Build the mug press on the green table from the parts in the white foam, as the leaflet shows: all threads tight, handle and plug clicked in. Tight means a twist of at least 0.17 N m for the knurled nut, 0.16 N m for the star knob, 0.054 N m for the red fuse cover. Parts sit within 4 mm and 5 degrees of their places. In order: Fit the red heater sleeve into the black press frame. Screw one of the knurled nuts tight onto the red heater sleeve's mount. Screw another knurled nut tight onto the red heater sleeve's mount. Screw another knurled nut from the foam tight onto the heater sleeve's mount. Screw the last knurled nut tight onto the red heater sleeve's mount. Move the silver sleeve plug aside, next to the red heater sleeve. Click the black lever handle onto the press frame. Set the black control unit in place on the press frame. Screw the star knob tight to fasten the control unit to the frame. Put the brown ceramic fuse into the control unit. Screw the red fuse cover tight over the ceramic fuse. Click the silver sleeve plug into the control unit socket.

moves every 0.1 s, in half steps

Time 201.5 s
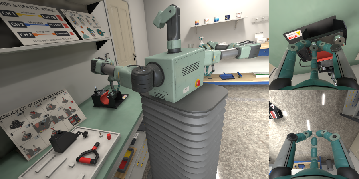C521 R648595520500600500443500582014t500485647i513508646m487507646e676542456 L438599518500600500473500404020t500516647i515490647m483491647e435529448

L500498494500642500500t500484489i478513484m523512484
L500496497500646500500t500483490i479514485m525512484
L501496496500648500500
L501494496500648500500
L501494496500650500500
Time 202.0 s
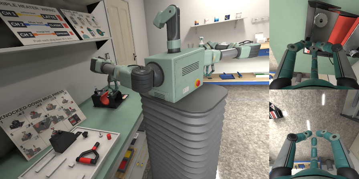C521 R647595521500600500443500582014t500485647i513508646m487507646e676542456 L438599518500600500406500467017t500515645i514492645m483492646e435528448

L501494496500648500500i480512487m525511484
L503494494500648500500
L503494494500648500500
L503494494500650500500
L504494493500650500500
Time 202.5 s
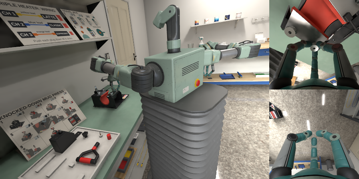C521 R648595521500600500443500582014t500485647i513508646m487507646e676542456 L437599519500600500434500575017t500516645i514493645m483493645e436527448

L504494493500648500500
L504494493500648500500i481511487m525509485
L504494493500648500500
L504494493500648500500
L502494491500648500500
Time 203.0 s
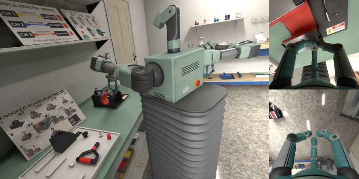C521 R648595521500600500443500582014t500485647i513508646m487507646e676542456 L438599519500600500535500594017t500517645i515494645m485493645e436526448

L502494491500648500500
L502494491500648500500
L501494490500650500500
L501494490499650501500
L500494492499650501500i480516486m524505487
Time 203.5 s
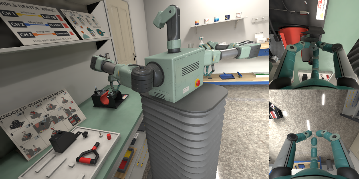C521 R648595520500600500443500582014t500485647i513508646m487507646e676542456 L438599518500600500599500513016t500515645i512486645m485499644e436525448

L498494493499648501500i482520485m523501488
L497494494500648500500i484525485m523498488
L497492497500642500500i487529486m523495490
L499492499500602500500i490532486m521490491
L500490500500556500500t499485492i492536486m520487493
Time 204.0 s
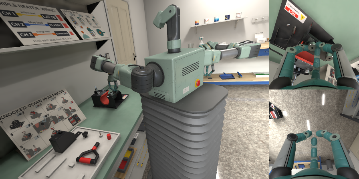C521 R647595520500600500443500582014t500485647i513508646m487507646e676542456 L438600517500600500569500428015t500513644i506480644m489505641e437525449

Lt500484492i485525487m518499490
hold
hold
hold
Lt500487493i488520489m514500492
Lt500496497i497515495m505495498
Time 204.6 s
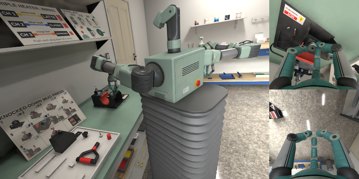C521 R648595520500600500443500582014t500485647i513508646m487507646e676542456 L438599518500600499565499424015t500513644i502479643m489507641e437525449

Lt500508501i510507501m493489503
Lt500512502i516504503m488485505
Lt500512503i518504504m487483506
Lt500507502i515503503m492483504
Lt500502500i508504501m498492501
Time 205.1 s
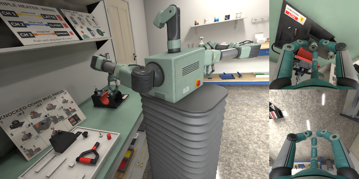C521 R648595520500600500443500582014t500485647i513508646m487507646e676542456 L438598518500600500565500424037t500526647i521484647m476488647e437525449

Lt500499500i503504500m502497500
L498492496i499503500
L498476496
L500462497
L500454497
